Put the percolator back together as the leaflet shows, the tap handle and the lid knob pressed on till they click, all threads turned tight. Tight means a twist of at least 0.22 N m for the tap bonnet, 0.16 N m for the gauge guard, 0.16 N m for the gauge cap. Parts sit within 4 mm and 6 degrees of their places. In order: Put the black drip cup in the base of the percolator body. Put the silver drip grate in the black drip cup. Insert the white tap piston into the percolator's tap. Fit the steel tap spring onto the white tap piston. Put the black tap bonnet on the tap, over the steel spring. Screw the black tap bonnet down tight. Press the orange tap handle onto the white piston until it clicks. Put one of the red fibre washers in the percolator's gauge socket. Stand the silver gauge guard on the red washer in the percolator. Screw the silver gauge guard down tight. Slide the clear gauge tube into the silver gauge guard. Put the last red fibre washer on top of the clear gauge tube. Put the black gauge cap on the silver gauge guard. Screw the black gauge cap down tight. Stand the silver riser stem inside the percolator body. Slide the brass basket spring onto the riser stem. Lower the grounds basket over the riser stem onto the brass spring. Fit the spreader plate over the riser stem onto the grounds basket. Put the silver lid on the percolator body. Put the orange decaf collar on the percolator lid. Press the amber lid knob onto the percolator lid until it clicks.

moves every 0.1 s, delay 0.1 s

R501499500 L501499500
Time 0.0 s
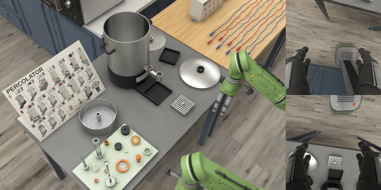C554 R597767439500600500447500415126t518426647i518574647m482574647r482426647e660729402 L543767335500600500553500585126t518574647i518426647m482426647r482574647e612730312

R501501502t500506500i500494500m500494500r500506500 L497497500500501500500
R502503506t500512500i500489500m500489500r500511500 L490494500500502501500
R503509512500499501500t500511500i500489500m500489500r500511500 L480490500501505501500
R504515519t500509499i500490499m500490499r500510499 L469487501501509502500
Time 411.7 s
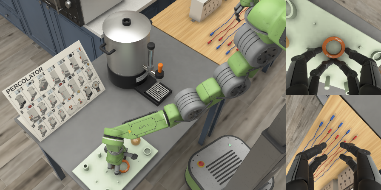C554 R645761574500600500400500504034t519475647i518525646m482525646r482475646e669718503 L479806382500600500470500404057t518536647i518464647m482494647r482508647e550724405

Li500509499r500493496
Li500507499m500508496
Lt500497500i500505500m500506498r500496499
hold
Lr500495498
hold
L501494500
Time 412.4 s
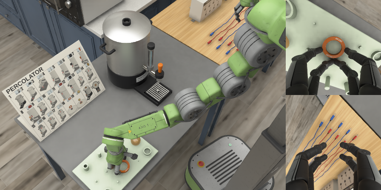C554 R645761574500600500400500504034t519475647i518525646m482525646r482475646e669718503 L479806382500600500470500404055t518535647i518465647m482496647r482508647e550724405

L501485500
L501473505
L501463513
L501458523
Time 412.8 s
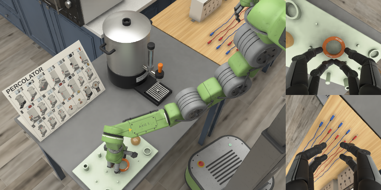C554 R644761574500600500400500504034t519475647i518525646m482525646r482475646e669718503 L479801383500600500470500404055t518535647i518465647m482496647r482508647e551724406

L500457532t500495499i500506499m500507497r500494497
L500458539t500494499i500507499m500508497r500493497
L500460542i500508499m500509496r500492497
L500462544500501499500t500494499i500509499r500491497
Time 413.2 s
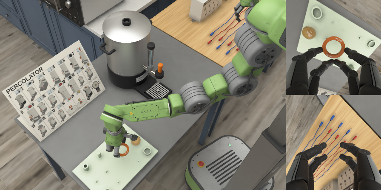C554 R645761574500600500400500504034t519475647i518525646m482525646r482475646e669718503 L478784395499600500470500404054t518535647i518465647m482496647r482508646e554721411

L500464545m500509496
L501464546501501499500e498487516
L501464545r500491496e496488515
Re500500500 L501463545501501500500e495484516
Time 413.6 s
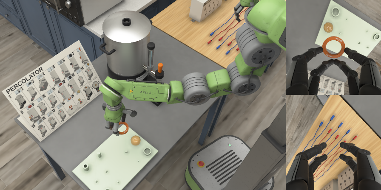C554 R644761574500600500400500504034t519475647i518525646m482525646r482475646e669718503 L478769413499600499469499405054t518535647i518465647m482496647r482508647e555716417

L501463545
L502463545501501499500
L502463545500502499500
L501463545
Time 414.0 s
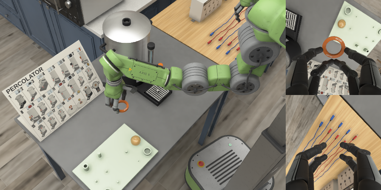C554 R645761574500600500400500504034t519475647i518525646m482525646r482475646e669718503 L478755431499600500468500405054t518535647i518465647m482496647r482508647e554709424

L502464545
L502463545501501500500i500507499m500508496r500493497
L503463545501502500500t500496499i500505499m500506497r500495498
L503464545
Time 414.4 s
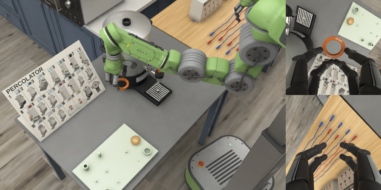C554 R645761574500600500400500504034t519475647i518525646m482525646r482475646e669718503 L478740450499600499467499406054t518535646i518465647m482496647r482508647e551698431

L503465546
L503467547500501500500t500496500
L503468548500502500500
L503471549
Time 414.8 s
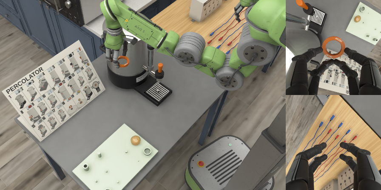C554 R645761574500600500400500504034t519475647i518525646m482525646r482475646e669718503 L479726469499600499465499406054t518535646i518465647m482496647r482508647e547686440

L504473550501501500500e488480529
L505476552501501500500e487485531
L505480553e489484532
L506485553501501500500e491481532
